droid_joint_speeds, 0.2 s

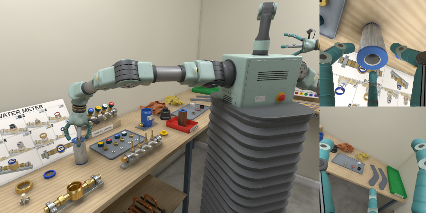R joints -3 63 75 119 -86 96 -127, 304 -418 544, 76 65 -7, 65 -76 -1, 142, tips 0 -82 147, 71 41 147, -71 41 147. L joints 60 102 -90 63 -95 69 131, 183 816 126, 4 16 -99, -99 -16 -7, 73, tips 0 45 146, 39 -23 147, -39 -22 147. Torso joints 472. Base. Camera -705 642 575, 92 -24 -33, -25 -97 0

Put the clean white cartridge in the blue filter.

[0.00, 0.00, 0.00, 0.00, 0.00, 0.00, 0.00, 0.00, 0.000, 0.000, 0.000, 0.000, 0.000, 0.000, 0.000, 0.000, 0.000, -0.01, 0.00, 0.00, 0.00, 0.01, 0.00, 0.00, 0.49, 0.000, 0.000, 0.000, 0.000, 0.000, 0.000, 0.000, 0.000, 0.000, 0.000, 0.000, 0.000, 0.00]
